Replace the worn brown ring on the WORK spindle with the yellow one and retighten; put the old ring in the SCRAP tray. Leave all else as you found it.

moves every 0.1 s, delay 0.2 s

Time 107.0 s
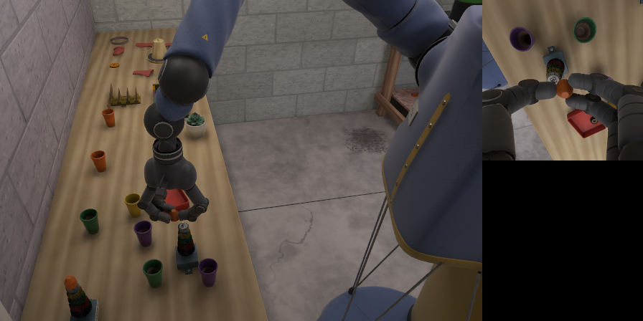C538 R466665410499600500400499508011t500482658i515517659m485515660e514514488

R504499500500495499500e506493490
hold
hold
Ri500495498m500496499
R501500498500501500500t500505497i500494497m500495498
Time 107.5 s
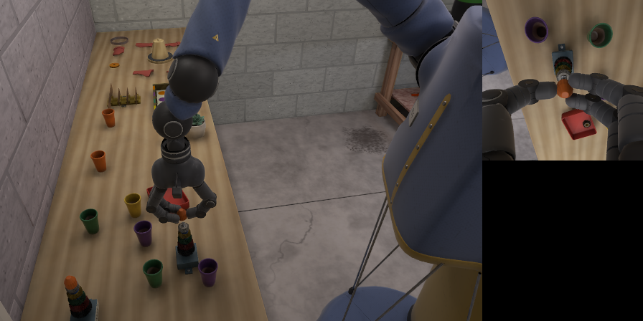C538 R468665411500600500400500496011t500482658i515517659m485515660e518509484

R501503498500503500500
R501504498500504500500t500506498i500494497
R501505499500503500500t500505498m500496498
R501505499500502500500t500503499i500495498m500497499
R501504499501502500500
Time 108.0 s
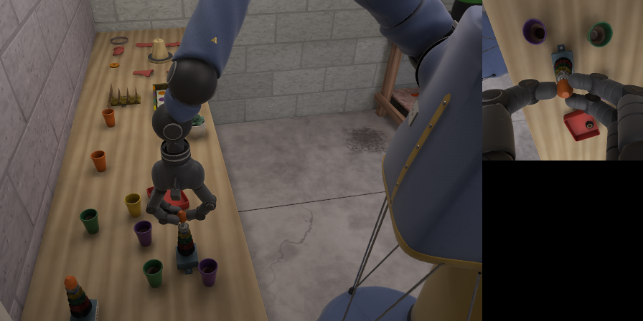C538 R468667410500600499400500500010t500482658i515516659m485515660e517511484

R501504498
R501504498500501501500
R501504499
R501504500500500500500t500504499
R501503500
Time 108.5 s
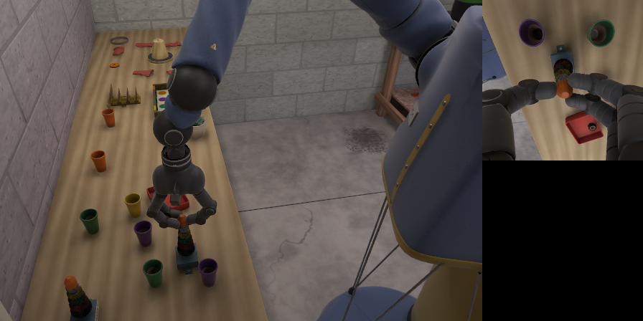C538 R469670410500600500400500503011t500482658i515516660m485515660e515512483

hold
Rt500505498
Rm500496498
R501499499500501500500t500506497i500494497
R501499499500518500500t500508496i500493496m500494497
R500499499500539500500
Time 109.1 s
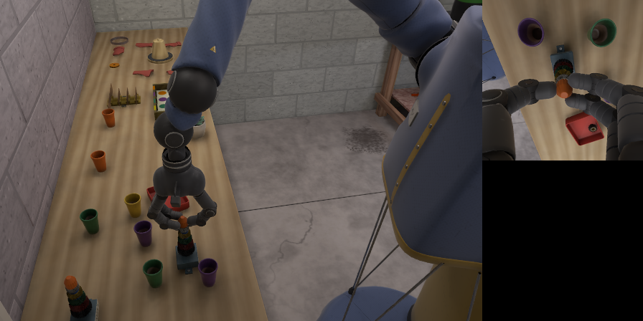C538 R469671410500600500400500503011t500482659i515516660m485515660e515513483

R500499499500549500500t500509496i500492496m500493497
R500499499500550500500m500493496
R500499499500549500500t500509495e489518514
R500499499500550500500i500492496
R500499499500550501500
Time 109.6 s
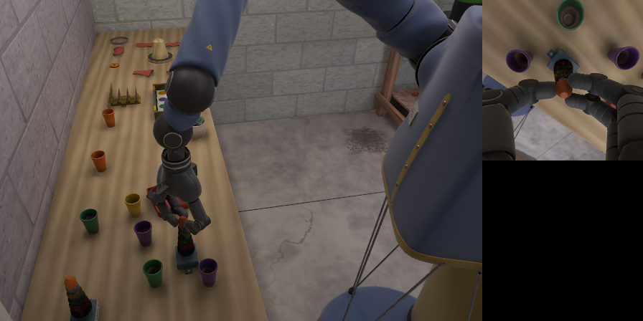C538 R468671410500600500436500577010t500482659i515516659m485514660e509522492

R500499499500550501500
R500499500500550500500e490520513
R500499500500550500500
R500499500500549500500
R500499500499549500500e492520512
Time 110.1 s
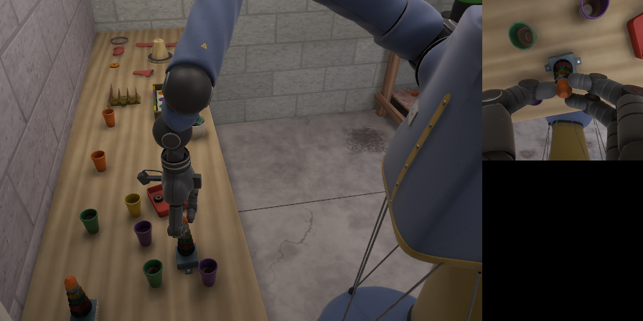C538 R468671410500600500527500596010t500482659i515515660m485514660e504532499

R500499500499549501500
R500499500500549501500
R501499500500550500500
R501498500500550500500e494518509
R501498500500549500500
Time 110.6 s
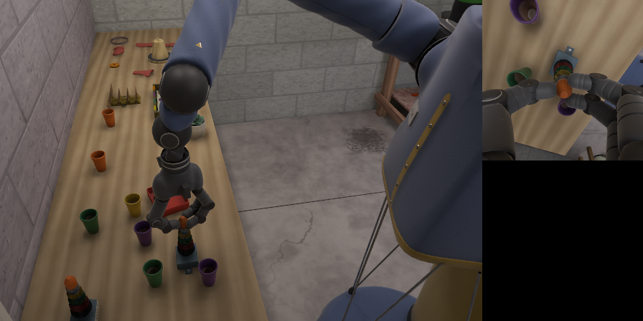C538 R468671410500600500594500535010t500482659i515515660m485514660e500542505

R501498500500549501500
R501499500500550501500e495518508
R502498500500550501500
R502498500500549500500
R502499500500547500500e496515506
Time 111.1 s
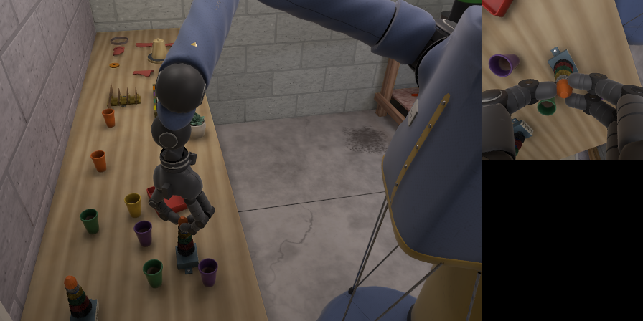C538 R468671411500600500583500444010t500482659i515516660m485514660e497551509

R502498500500547501500
R502498499500547501500
R502498499500547500500
R502498499500547500500e497513502
R502498499501547501500
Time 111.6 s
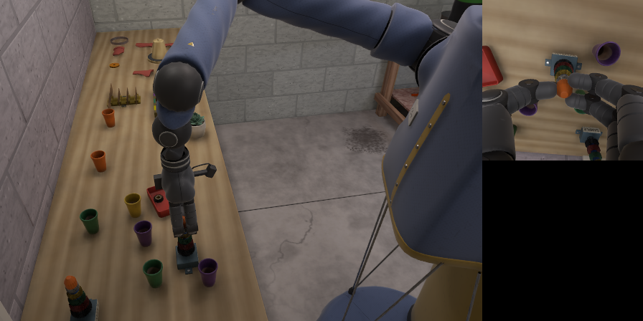C538 R468672411501600499508499400010t500482659i515516660m485515660e495560512

R502498498501545501500e499502497
R502498498500544500500e501494497
R502498498500545500500e500499499
R501498498500546500500
R501498498500539500500t500505498i500495498m500496498e498509501
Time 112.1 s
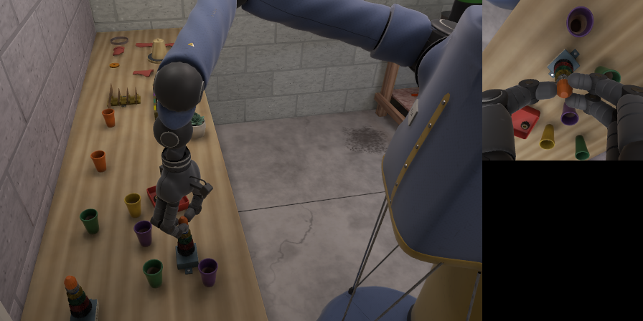C538 R468672411500600500429500430010t500482659i515516660m485515660e495561512

R501498498500525500500t500501500i500499500m500499500e500499498
R501498499500504500500t500499500i500501500m500501500e503484495
R501499499501478500500t500497500i500503500m500503500e504479494
R501499499501461500500t500497500i500504500m500504500
R500499499500453500500t500497500e504486496
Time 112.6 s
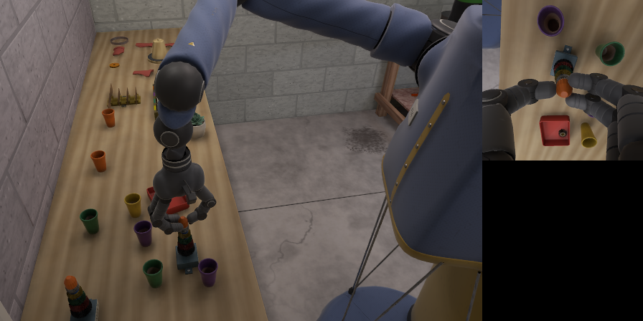C538 R469671411500600500414500450014t500480659i515517660m485516660e496557511

R500499500500452500500
R500498500500452500500t500500499m500502500
R500498499500451500500e504485495
R500499499500451500500
R500499499500452500500e504485493
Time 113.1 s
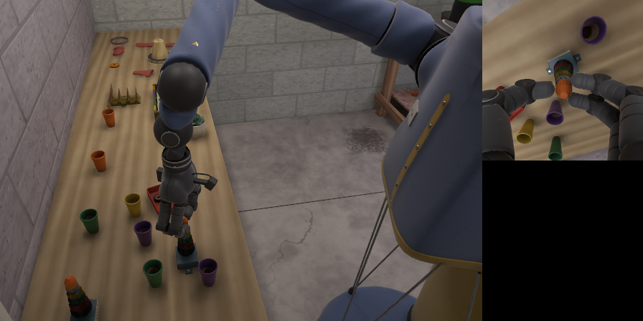C538 R468671411500600500487500401019t500478659i515520660m485520660e498549508

R500499499501452500500
R500498499501452500500
R501499498500454500500e502495497
R500499499500456500500
R500499499500456500500
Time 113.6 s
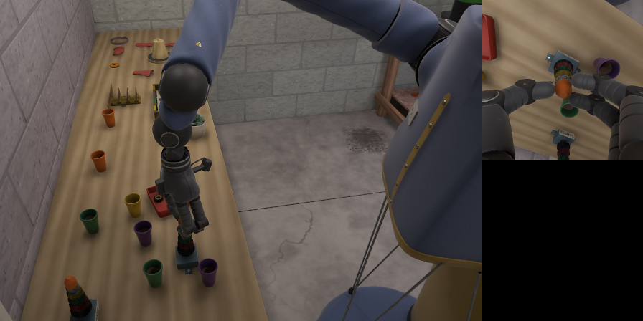C538 R468671411500600500570500429019t500478658i515520660m485520661e500541505

R501498499500454500500e505485491
R501499499500452500500
R501499498500451500500
R501499498501452500500e507484487
R501499499501452500500
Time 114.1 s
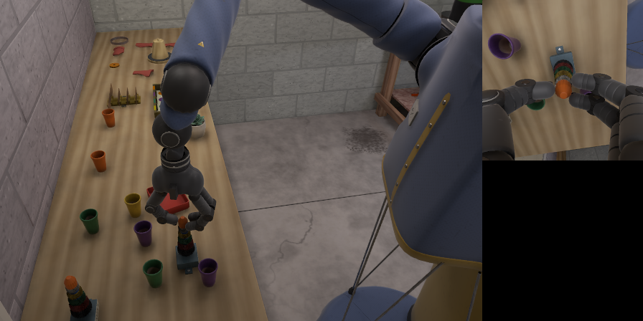C538 R468671410500600499599500510019t500478658i515520660m485520661e503534501

R501498498500451500500e508483487
R501498499500450500500
R501498499500450500500
R501499499500449499500e508484484
R502499499500449500500
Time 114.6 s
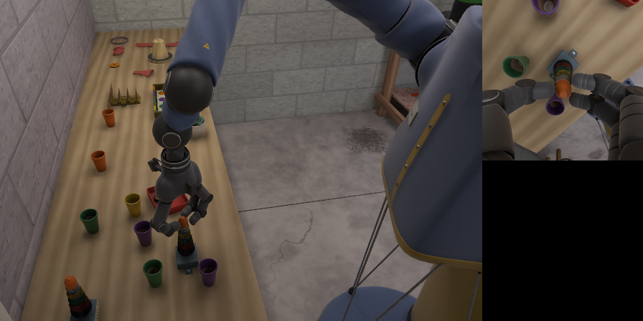C538 R468671410500600500550500586019t500478658i515520660m485520661e508523493

R502498499500449500500
R502499500500449500500e510485482
R501499500500449500500
R501499499500449500500
R501499499500449500500
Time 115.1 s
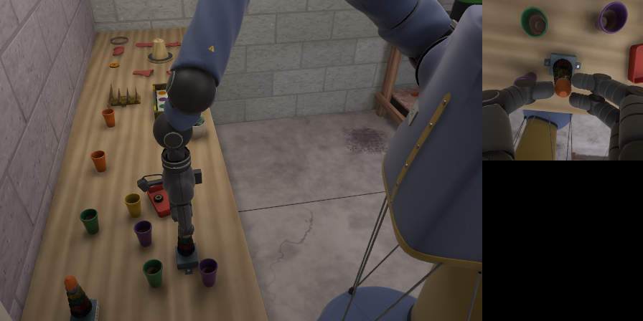C538 R468671410500600500457500590019t500478658i515520660m485520661e515513483

R501499500500449500500e512487477
R501499500501449500500
R501498500500454500500t500505500i500495500m500494500
R501498500500469500500e500501498
R500499500500484500500t500505500i500495500e493508509
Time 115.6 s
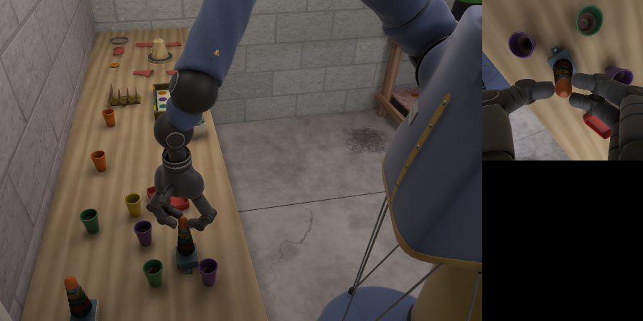C538 R469671410500600500402500517018t500479658i515520660m485519661e522505472

Rt500499500i500499500
R500499500500499500500t500502498i500498498m500498498
R501499499t500506496i500495497m500496497
Rt500510494i500493496m500493496
R501499499500507500500t500509495m500494497e491509511
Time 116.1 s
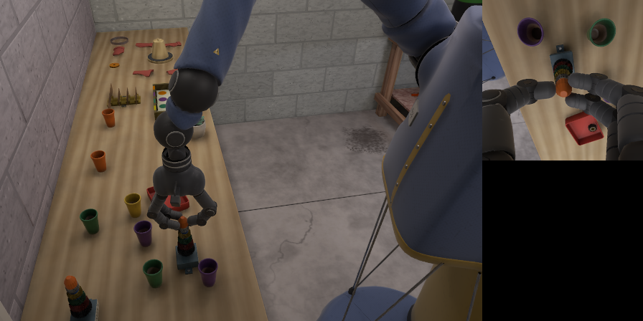C538 R469671410500600500400500503012t500481658i515516660m485514660e521507474

R501499499500526500500t500509496i500492497m500493497e482520527
R500498499500543500500
R500498499500550500500
R500498499500552500500
R500499499500553500500
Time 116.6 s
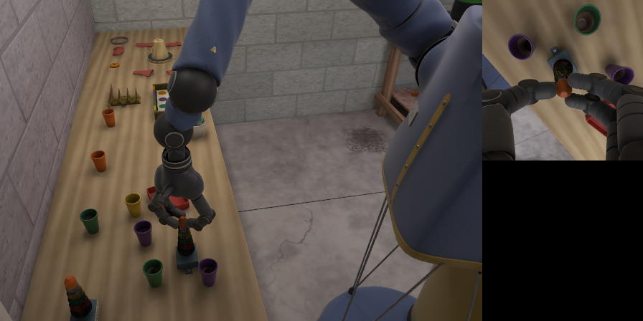C538 R468671410500600500416500554010t500481658i515515660m485514660e514514484

R500499499500552500500
R500499499500552500500
R500499499499551500500e489519516
R500499499499550501500
R500499500500550501500
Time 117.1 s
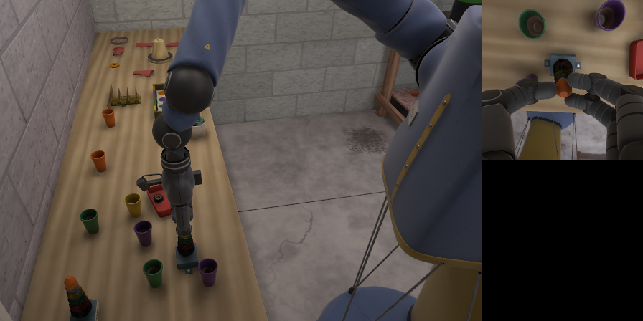C538 R468671410500600500500500600010t500481658i515515660m485514660e508525494

R500498500500549500500
R500498500500549500500e492519512
R500499500500549500500
R500498500500549500500
R501498500499548501500e493519511
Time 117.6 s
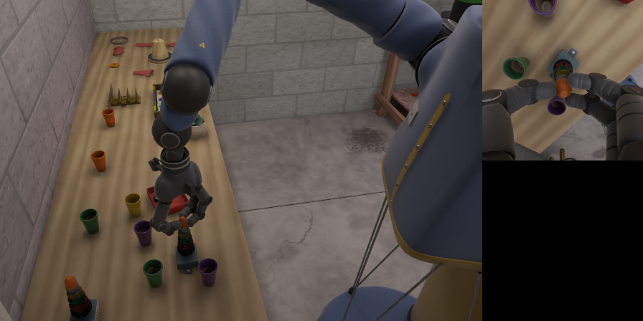C538 R468671410500600500581500559010t500481659i515515660m485514660e503535501

R501499500500545501500
R501499500500544500500e496511506
R501498500500546500500e497508505
R501498500500547501500
R502498500500548501500e495516508
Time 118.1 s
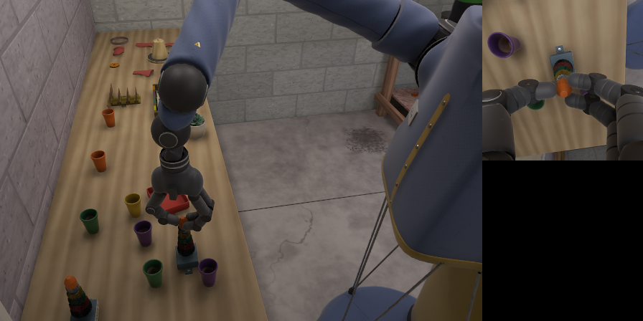C538 R468671410501600500597499475010t500482659i515515661m485514660e500542505

R502498500500549501500
R502499500500549500500
R502498500500549500500e495517506
R502498500500549501500
R502498499500549501500
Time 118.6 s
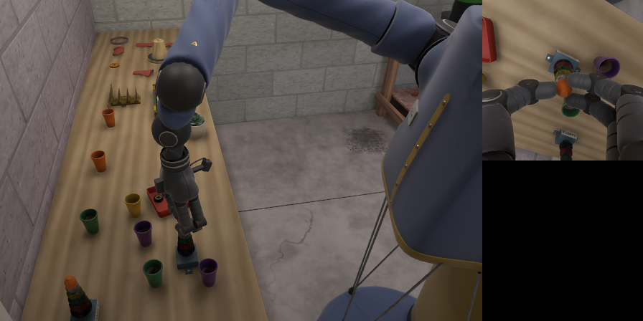C538 R468671411501600500538499407010t500482659i515516661m485514660e497551509

R502498499500549500500e496515503
R502498499500548500500
R502498498501547500500t500510495i500490495m500491496
R502498498501547500500e497513501
R502498498500547500500
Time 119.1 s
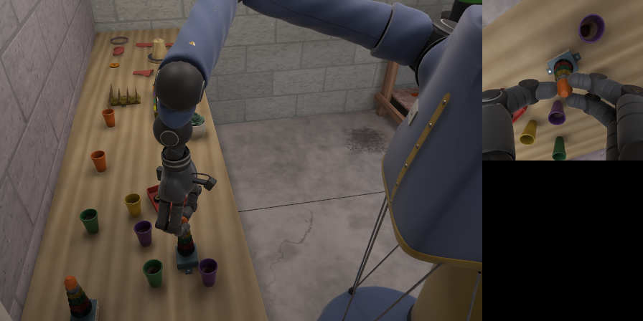C538 R468671411500600500449500414010t500482659i515516661m485514661e495560512

R502498498500541500500t500506497i500494497m500495498e498509501
R501498499500526500500t500501499i500499499m500499499e499501497
R501499498501505500500t500499500i500501500m500501500e502487495
R501499499501480500500t500497500i500503500m500503500e504480493
R501499499500462500500t500497500i500504500m500504500
